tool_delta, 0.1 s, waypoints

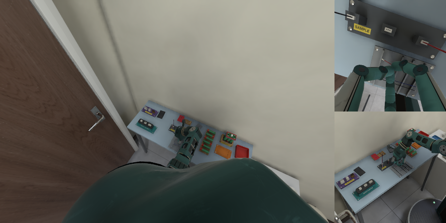R 90 875 362, -8 99 7, 75 11 -65, 0, tips 0 -1 143, 10 6 150, -10 6 150. Base. Head -35 55. Camera 913, 0 82 57, 100 0 0

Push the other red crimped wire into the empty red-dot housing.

R500500500500500501506t500511494i501501503m499500502 B500500500 E503500
